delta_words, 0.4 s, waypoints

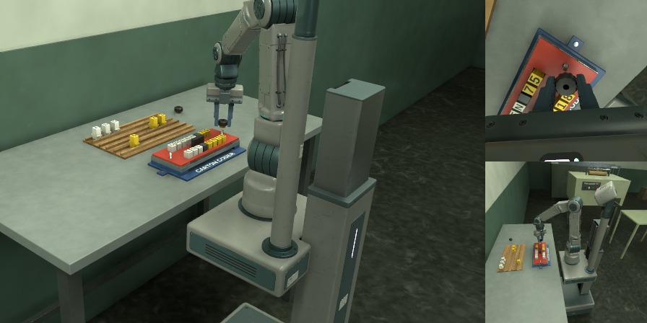R -20 636 1618, -1 100 1, 100 1 3, 29. Base. Camera 723, 3 43 90, 100 -7 0

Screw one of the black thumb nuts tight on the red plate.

R left 1 down 6 away 9 tipaway 0 close 6 B500500500
